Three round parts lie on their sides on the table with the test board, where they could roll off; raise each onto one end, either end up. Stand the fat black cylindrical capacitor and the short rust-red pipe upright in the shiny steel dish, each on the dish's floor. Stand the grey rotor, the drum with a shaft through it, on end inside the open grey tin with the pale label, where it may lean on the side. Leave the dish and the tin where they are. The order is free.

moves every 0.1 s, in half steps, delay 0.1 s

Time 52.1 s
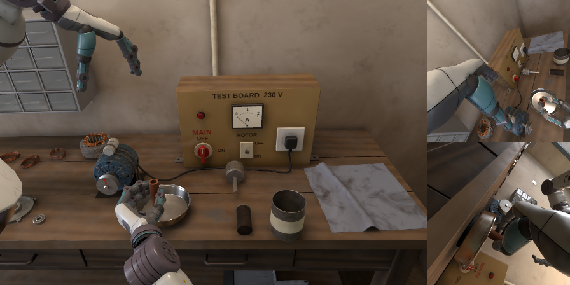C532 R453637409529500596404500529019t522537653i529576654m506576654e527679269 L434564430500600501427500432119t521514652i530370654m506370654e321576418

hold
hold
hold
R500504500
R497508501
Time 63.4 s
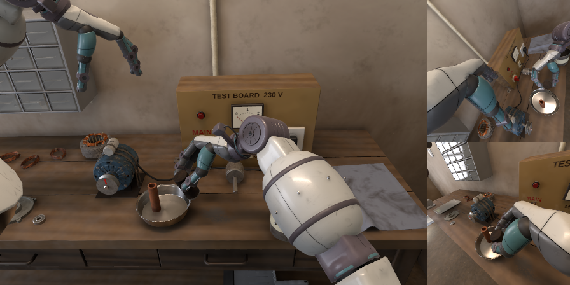C532 R474625407435574480471500596032t522531653i530582654m505583655e559623293 L434564430500600501427500432119t521514652i530370654m506370654e321576418

R469502510496528526500
R469508508497528525500
R474528507499524521500e494540470
R482548504500518517500e490546469
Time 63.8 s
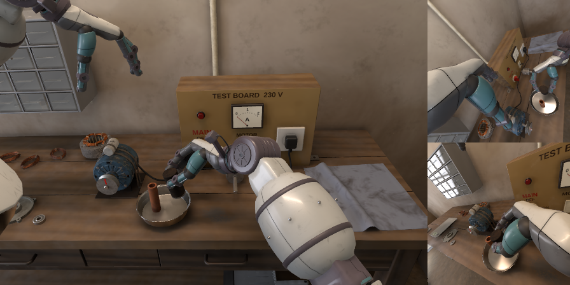C532 R467625410420560493492500600032t522531653i530582654m505583655e558631289 L434564430500600501427500432119t521514652i530370654m506370654e321576418

R491556501500512513500e489544472
R498552499500508506500
R500532500501504503500
R500514500
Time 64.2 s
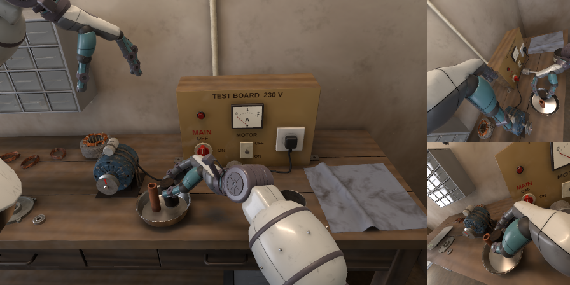C532 R465635411415552502502500600032t522531653i530582654m505583655e556640283 L434564430500600501427500432119t521514652i530370654m506370654e321576418

R500504500i499480494m501489496
hold
hold
hold
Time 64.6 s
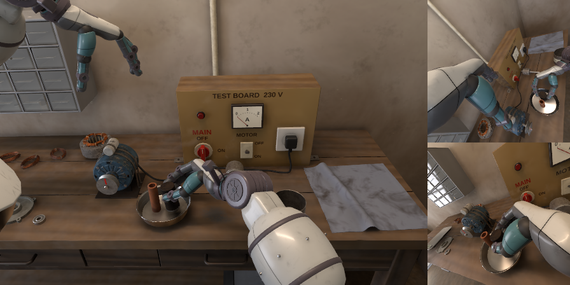C532 R464637411414552502502500600032t522531653i530583654m506583654e556642282 L434564430500600501427500432119t521514652i530370654m506370654e321576418

R500500500
R500502500
R501506498
R499508497
R498506499
R500506500
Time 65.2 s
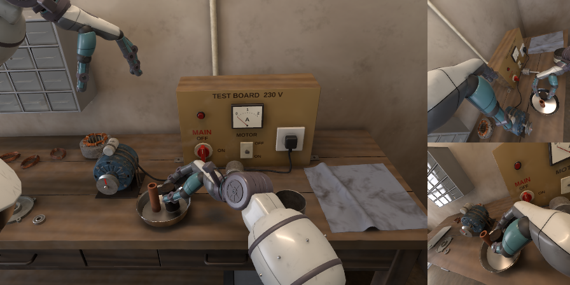C532 R464638411414552502502500600032t522531653i530583654m506583654e556642282 L434564430500600501427500432119t521514652i530370654m506370654e321576418

R500506500
R500508500
R500508500
R500500500
